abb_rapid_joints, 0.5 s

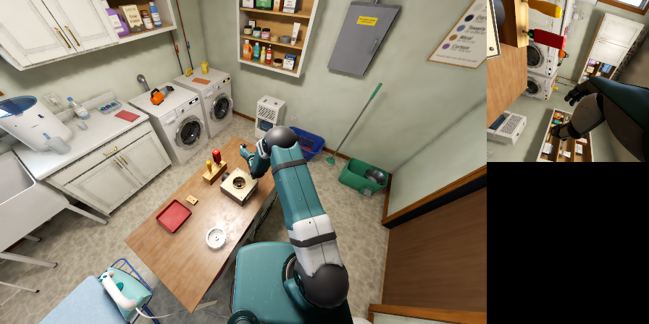R joints -17 60 102 -59 -65, 713 177 285, 85 -31 -43, 42 89 18, 58, tips 15 11 125, 21 83 126, 4 83 125. Torso joints 936. Base. Camera 16 178 1023, 63 4 -78, 6 -100 0
MoveAbsJ [-17.2,60.3,102.2,-58.9,-65.3], vmax, fine, tool0;
g_MoveTo 57.6;
Set_thumb [15.1,10.6,124.5];
Set_index [21.1,83.3,125.6];
Set_middle [4.1,83.0,125.4];
Set_torso [936.4];
Set_base [0.0,0.0,0.0];

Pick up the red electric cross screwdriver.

MoveAbsJ [-25.1,62.8,87.3,-48.5,-77.4], vmax, fine, tool0;
g_MoveTo 57.7;
Set_thumb [15.2,10.2,124.6];
Set_index [21.1,82.9,125.8];
Set_middle [4.1,83.2,125.4];
